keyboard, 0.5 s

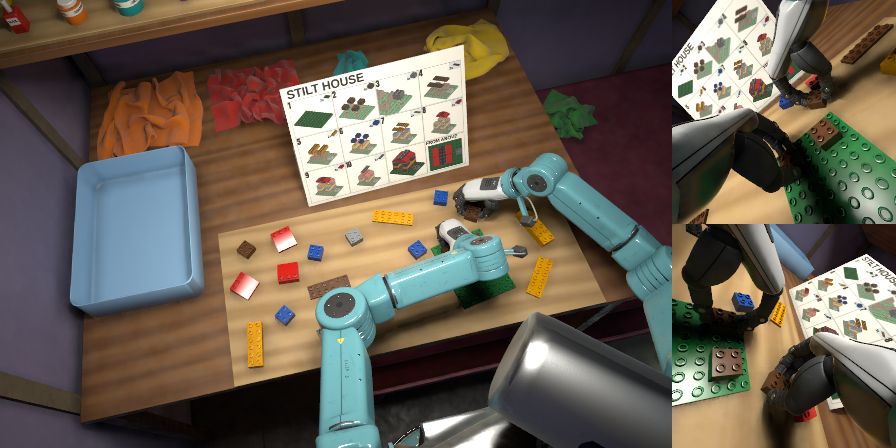R 256 1041 564, 0 100 0, -92 0 39, 26, tips 15 27 124, 23 67 125, 6 67 125. L 194 1036 464, 0 100 1, 39 1 -92, 25, tips 15 -26 124, 24 -66 125, 7 -66 124. Base. Camera 1851, -6 89 46, 100 7 0

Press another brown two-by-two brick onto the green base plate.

R> x15 thumb 0 2 -1 index 0 -1 0 L> d1 r10 z4 thumb -4 37 14 index 2 -19 5 middle 1 -18 7
